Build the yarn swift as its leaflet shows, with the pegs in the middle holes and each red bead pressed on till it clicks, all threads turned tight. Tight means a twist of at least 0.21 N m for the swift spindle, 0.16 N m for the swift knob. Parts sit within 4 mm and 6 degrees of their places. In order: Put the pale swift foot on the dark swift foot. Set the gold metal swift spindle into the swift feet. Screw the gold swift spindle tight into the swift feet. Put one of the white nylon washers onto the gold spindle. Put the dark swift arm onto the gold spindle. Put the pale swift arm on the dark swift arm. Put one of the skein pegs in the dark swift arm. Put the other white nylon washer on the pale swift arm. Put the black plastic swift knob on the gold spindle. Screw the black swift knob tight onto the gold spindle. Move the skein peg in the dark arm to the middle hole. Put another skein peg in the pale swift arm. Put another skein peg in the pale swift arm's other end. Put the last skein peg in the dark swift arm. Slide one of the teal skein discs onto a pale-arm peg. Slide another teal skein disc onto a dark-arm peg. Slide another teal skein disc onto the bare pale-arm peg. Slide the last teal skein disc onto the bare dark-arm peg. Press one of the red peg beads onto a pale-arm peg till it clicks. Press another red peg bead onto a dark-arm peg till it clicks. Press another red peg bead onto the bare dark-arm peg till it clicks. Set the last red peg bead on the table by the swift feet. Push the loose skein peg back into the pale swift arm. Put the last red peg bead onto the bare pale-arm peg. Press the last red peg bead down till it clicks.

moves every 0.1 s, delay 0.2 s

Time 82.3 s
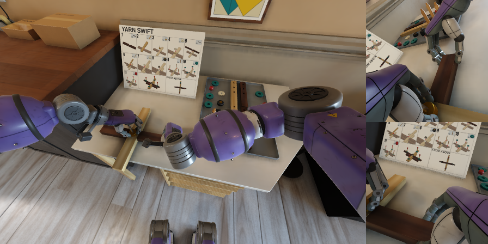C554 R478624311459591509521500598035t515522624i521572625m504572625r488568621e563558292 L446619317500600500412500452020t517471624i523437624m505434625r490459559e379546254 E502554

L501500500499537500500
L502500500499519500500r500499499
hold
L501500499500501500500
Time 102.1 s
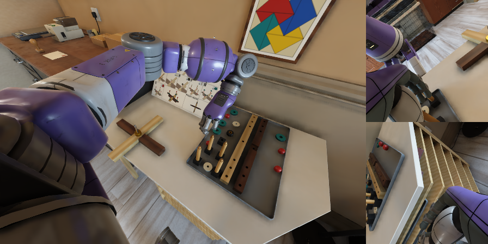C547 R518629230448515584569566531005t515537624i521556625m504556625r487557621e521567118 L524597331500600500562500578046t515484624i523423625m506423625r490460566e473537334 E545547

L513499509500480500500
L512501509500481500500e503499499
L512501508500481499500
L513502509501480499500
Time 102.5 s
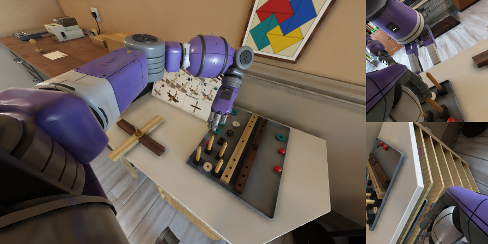C547 R518629229448515584569566531005t515537624i521556625m504556625r487557621e520567118 L529595334499600500537500593046t515484624i523423625m506423625r490460566e475537334 E545547

L512503509500480500500
L513503509500480500500
L513503509500481500500
L512503509501481500500
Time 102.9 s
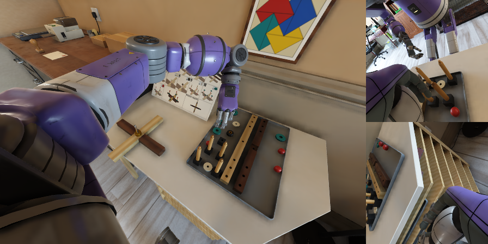C547 R518629230448515584569566531005t515537624i521556625m504556625r487557621e521567118 L534596338499600500510500600046t515484624i523423625m506423625r490460566e475538334 E545547

L512503509501481499500
L512503509500480499500e497499501
L512504509500480500500
L513504509500480500500
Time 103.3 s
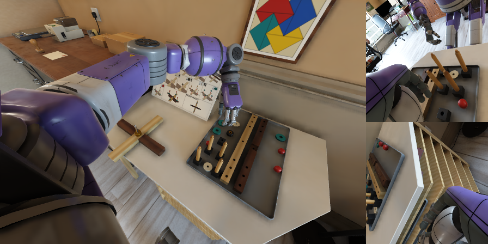C547 R518629230448515584569566531005t515537624i521556625m504556625r487557621e521567118 L539598342500600500482500598046t515484624i523423625m506423625r490460566e476540333 E545547

L513504508500481499500
L512504509500481499500
L512504509500480500500
L512505509500480500500
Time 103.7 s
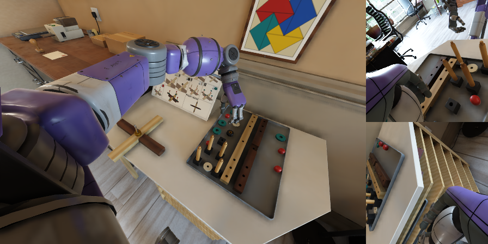C547 R518628229448515584569566531005t515537624i521556625m504556625r487557621e520567118 L545599345500600500455500589046t515484624i523423625m506423625r490460566e475540333 E545547

L512505509501480499500
L512505509501480499500e496499502
L512505509500481500500e497498500
L513506509500481500500e499499500
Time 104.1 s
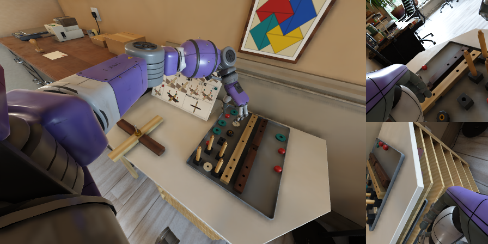C547 R518628229448515584569566531005t515537624i521556625m504556625r487557621e520567118 L550601349500600500431500573046t515484624i523423625m506423625r490460566e474541334 E545547

L513508509500480500500
L513508509501480499500
L512509508501480499500
L512510508500480500500
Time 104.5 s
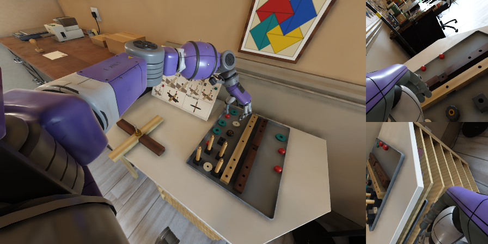C547 R518628229448515584569566531005t515537624i521556625m504556625r487557621e520567118 L555604353499600500414500551046t515484624i523423625m506423625r490460566e473541334 E545547

L512511509500481500500
L513512509500481500500
L513512509501480499500e505497499
L513512509501480499500
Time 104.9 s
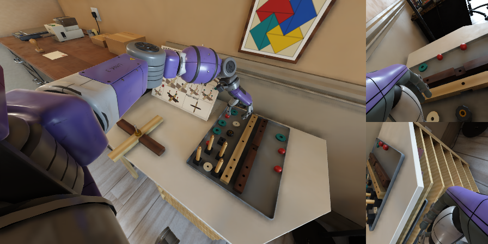C547 R518628229448515584569566531005t515537624i521556625m504556625r487557621e520567118 L560608356499600500403500525046t515484624i523423625m506423625r490460566e474542334 E545547

L512512508501481500500
L511513508500483500500
L510513507500484499500
L507512505500489500500
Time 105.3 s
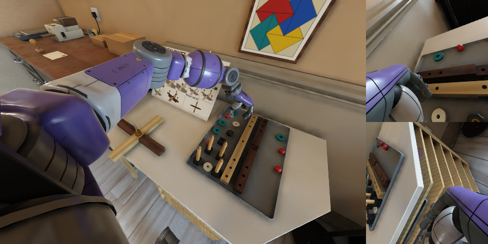C547 R518628229448515584569566531005t515537624i521556625m504556625r487557621e520567118 L565613360500600500400500497046t515484624i523423625m506423625r490460566e477541333 E545547

L504509503501494500500
L502506501
L500503500500499500500
hold
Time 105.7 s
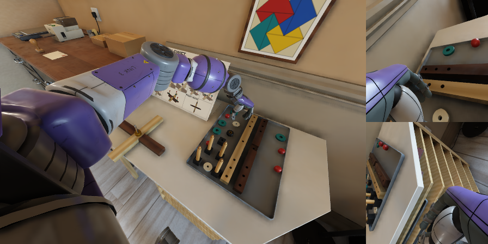C547 R518628230448515584569566531005t515537624i521556625m504556625r487557621e520567118 L568618362500600500401500483046t515484624i523423625m506423625r490460566e481542332 E545547

hold
L500504500
L500510501
L499518500
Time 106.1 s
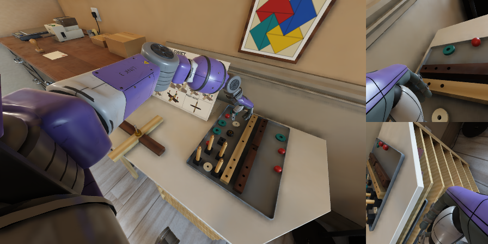C547 R518628230448515584569566531005t515537624i521556625m504556625r487557621e521567118 L568618362500600500402500483046t515484624i523423625m506423625r490460566e481542332 E545547

L499523500t500497500i500502500m500502500
L500520500t500495500r500500499
L500513500t500498500r499500500
L500506500t500497500i500502500m500502500r500500499
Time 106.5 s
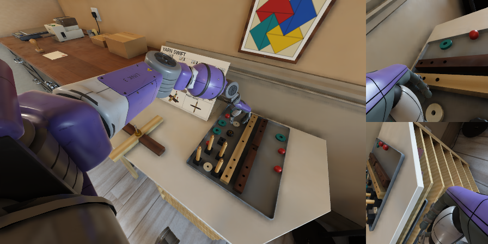C547 R518628229448515584569566531005t515537624i521556625m504556625r487557621e521567118 L568626362500600500401500483044t515483624i523424625m506424625r490460566e482547331 E545547

Lt500501500i500501500m501500500r500500501
hold
Lt500498500i500503500m500503500
Lt500492500i500508500m500509500
Lt500488500i500512500m500512500
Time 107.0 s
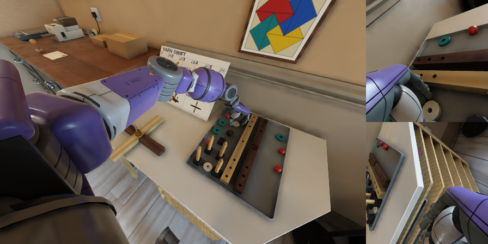C547 R518628229448515584569566531005t515537624i521556625m504556625r487557621e521567118 L568628362500600500402500483040t515481624i523426625m507425625r490460566e483550330 E545547

Lt500489500i500511500m500511500
Lt500498499i500500499m500500499r500500499
Lt501493497i499501498m500501497r500500497
Lt501491497
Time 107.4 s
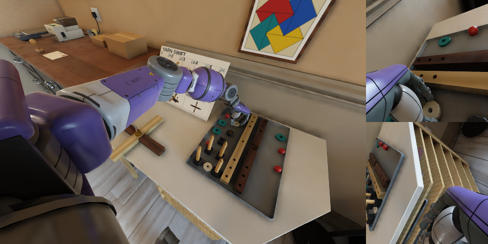C547 R518628230448515584569566531005t515537624i521556625m504556625r487557621e521567118 L568628362500600500402500483029t515476625i524433627m507433627r490460566e483550330 E545547

Lt501490498i499506499m500505499r500500497
Lr500500497
Lt501493499i500506499
Lt501494499i500504499m500503499r500500497
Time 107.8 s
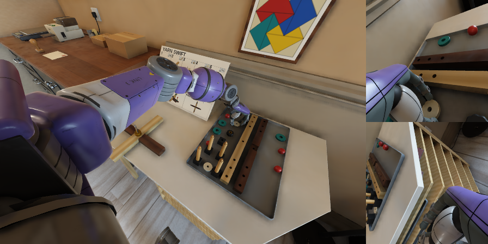C547 R518628230448515584569566531005t515537624i521556625m504556625r487557621e521567118 L568628362500600500401500483029t515475624i524431625m507432625r490460563e483550330 E545547

L500499500r500500497e501495500
L500494500r500499498
L499486500
L492477499
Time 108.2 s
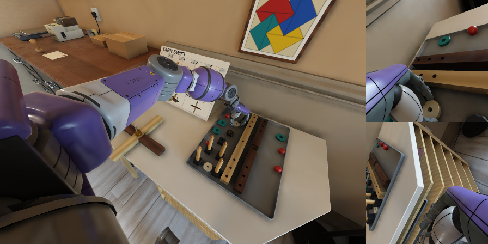C547 R518629229448515584569566531005t515537624i521556625m504556625r487557621e521567118 L567628362500600500401500483029t515476624i524432625m507432625r490460559e483549330 E545547

L483472497500502500500
L471474496500504500500
L460478494500505500500t500492498i499504499m499503499r500499499
L452483492500506500500t501491498i499505499m499504499r500499498e450482507
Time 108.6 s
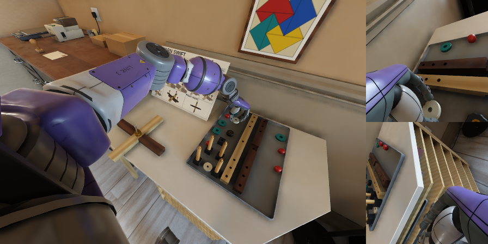C547 R518629229448515584569566531005t515537624i521556625m504556625r487557621e521567118 L563618361500600500401500485029t516476624i524432625m507432625r490459559e478542333 E545547

L448485491499506500500t501490498e447485503
L447487491499507501500m500504499r500499498
L448488492499507501500
L446489492499507501500t500491498
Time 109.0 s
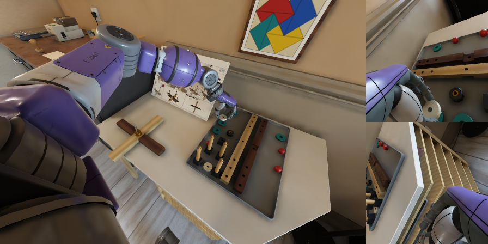C547 R518628230448515584569566531005t515537624i521556625m504556625r487557621e521567118 L543611358501600501400501492028t516475624i524432625m506433625r490458557e458534336 E545547

L446490492499507500500
L446490492499507500500
L446491491499507501500
L447492491500507501500m500503499
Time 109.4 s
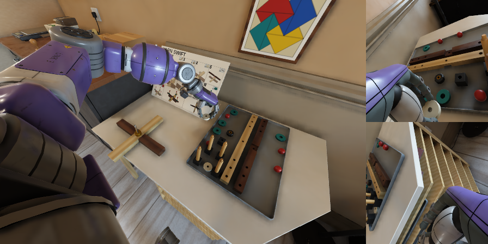C547 R518629229448515584569566531005t515537624i521556625m504556625r487557621e521567118 L522607355500600500400500502028t515475624i524432625m506433625r490457556e436534332 E545547

L446493492500507501500t500498500i500502500
L444494492499507501500t499505502i501499501m500500501r500503510
L445494492499507500500t499502502i501502501m500502501
L446495492499507500500t499500502i500502501
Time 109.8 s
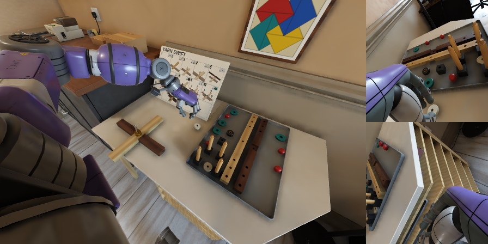C547 R518629230448515584569566531005t515537624i521556625m504556625r487557621e521567118 L500603351500600501401500511015t516467622i523437624m506437624r490457556e416535323 E545547

L452496493500506501500t500498500i500501500m500501500e472506472
L471498496t501492498i499504499m500503499r500499498
Lt500499500i500501500m500501500r500500501
Lr500500501
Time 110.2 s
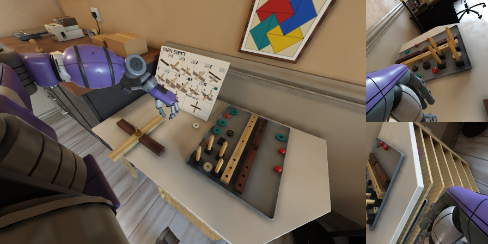C547 R518628229448515584569566531005t515537624i521556625m504556625r487557621e521567118 L479601348500600501402500520013t515467624i524439625m506438625r490460565e401537310 E545547

L500500500499500500500
L500500500
hold
hold
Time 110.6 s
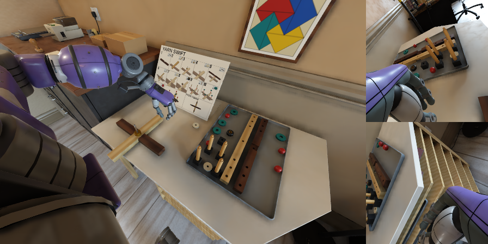C547 R518628229448515584569566531005t515537624i521556625m504556625r487557621e520567118 L479601347500600500402500520013t515467624i524439625m506439625r490460566e401537310 E545547

L505501502t500505500i500494500m500494500
L512503504t500511500i500489500m500489500
L523506508t500516500i500484500m500484500
L532509511500499500500
